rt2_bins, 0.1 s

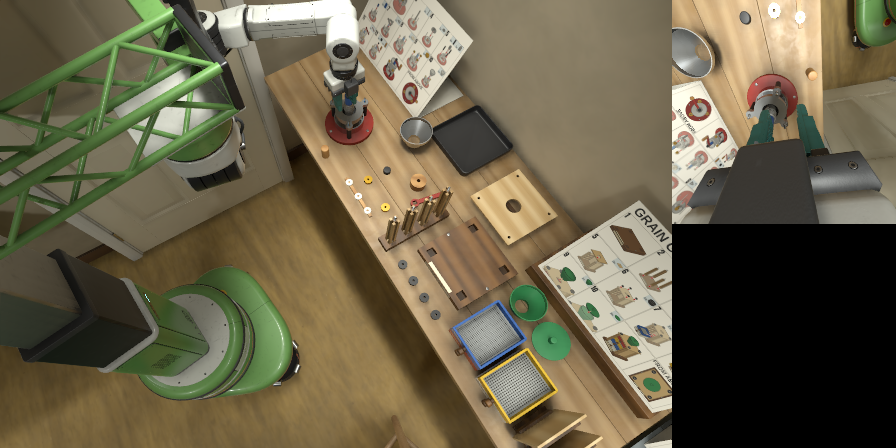R 727 111 233, 1 0 -100, -99 13 -1, 34. Base. Camera 295 -491 1203, 19 32 -93, 80 -60 -4

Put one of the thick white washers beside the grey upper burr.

0 123 120 116 128 128 128 162 128 128 128
